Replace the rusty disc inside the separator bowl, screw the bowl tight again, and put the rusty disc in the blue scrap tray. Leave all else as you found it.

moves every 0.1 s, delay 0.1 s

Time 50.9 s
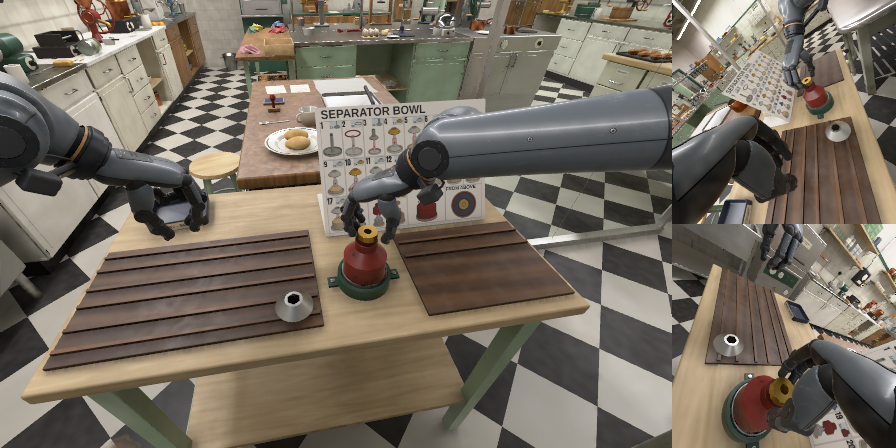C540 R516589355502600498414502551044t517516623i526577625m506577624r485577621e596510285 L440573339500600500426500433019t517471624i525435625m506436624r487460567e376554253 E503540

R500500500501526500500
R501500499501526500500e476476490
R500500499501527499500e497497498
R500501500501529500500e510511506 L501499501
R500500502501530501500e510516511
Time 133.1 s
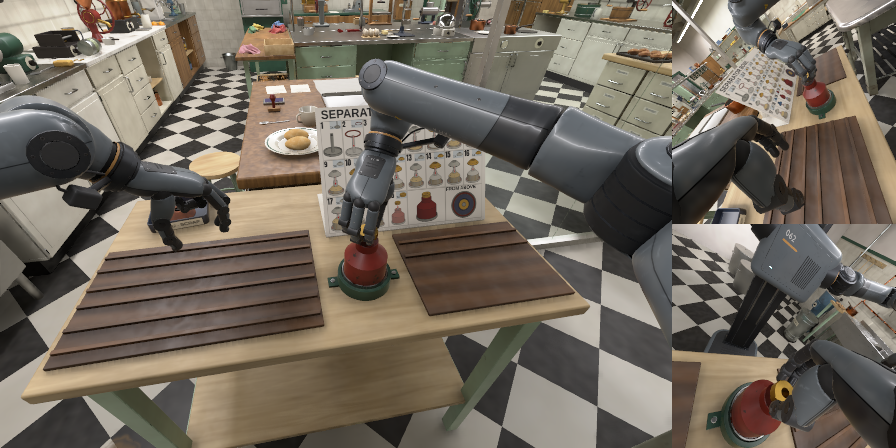C540 R516588355499600499453499412028t517525623i525568625m506571625r486563621e575538308 L444580344501600501426502433058t517491624i527416625m506416625r487460566e380528251 E503540

R500502500500501499500
R500502500499506499500
R500502500500512500500
R500502499500523500500
R500502499500534500500e531493488
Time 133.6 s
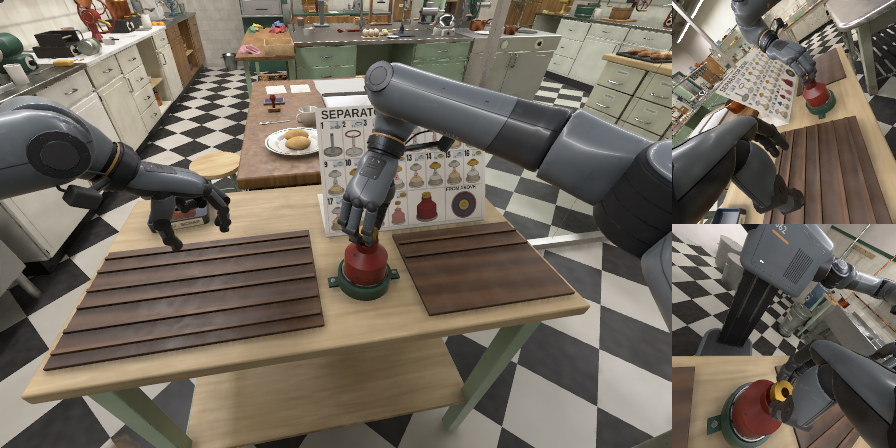C540 R516589355499600499442499419028t517525623i525568625m506571625r486563621e578538307 L444580344501600501426502433058t517491624i527416625m506416625r487460566e380528252 E503540

R500502499500543499500
R500502499500549499500e541483474
R500502499500552500500
R500502499500552500500i499481494m500487496
R499502500500548500500e519471473
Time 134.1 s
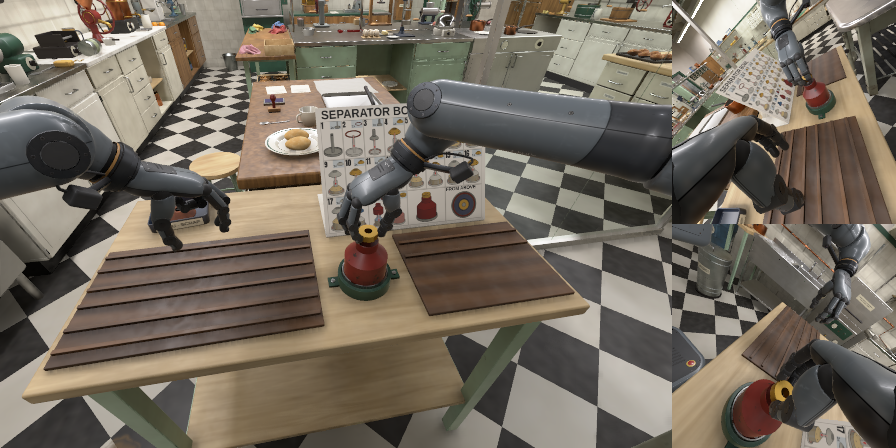C540 R516589354500600499400500492028t517525623i525568625m506571625r486563621e597531297 L444580344501600501426502433058t517491624i527416625m506416625r487460566e380528252 E503540

R500502500500544500500
R500502500500540500500e499466481
R500501500500536500500e490464485
R500501500500533500500
R500501500500533500500
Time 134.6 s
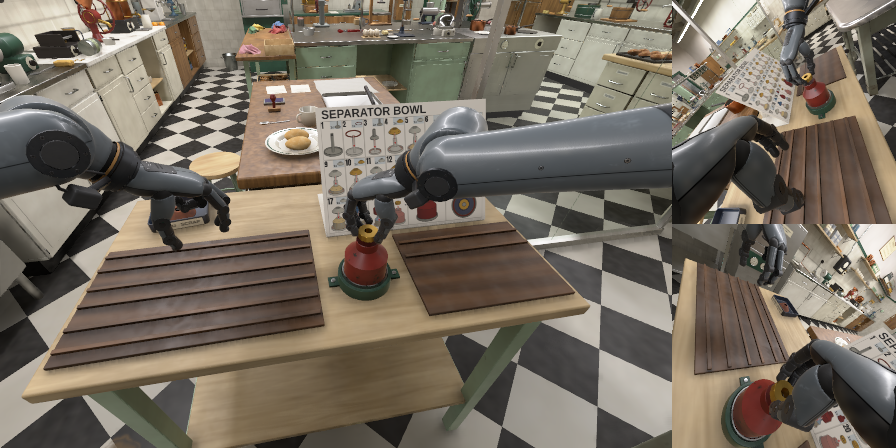C540 R515589354500600499422500563028t517525623i525568625m506571625r486563621e600513285 L444579344501600501426502433058t517491624i527416625m506416625r487460566e380529252 E503540

R500501500499535500500e497499502
R500501500499537500500
R500501500500541499500
R499501500500547499500
R500501501499552499500e463490518
